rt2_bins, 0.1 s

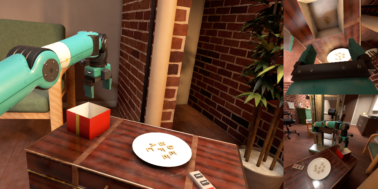R 605 445 666, 6 10 -99, 74 66 11, 94. Camera 503 -353 925, 32 89 -32, 95 -31 9

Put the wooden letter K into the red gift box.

1 128 128 128 128 128 128 0
